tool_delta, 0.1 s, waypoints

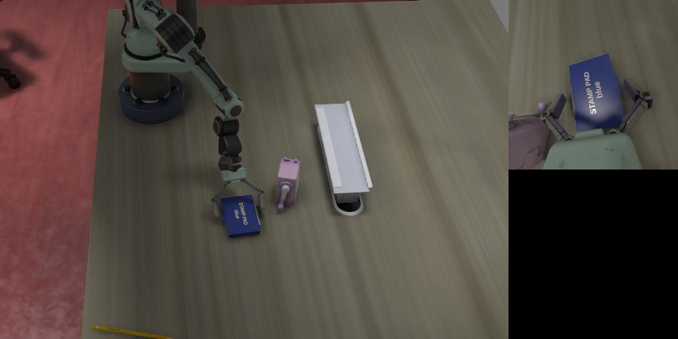R 1 1291 1143, 18 70 -69, -98 6 -19, 92. Camera 1311, 2 71 71, 100 -3 0

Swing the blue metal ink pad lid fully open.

R500500501500500501500
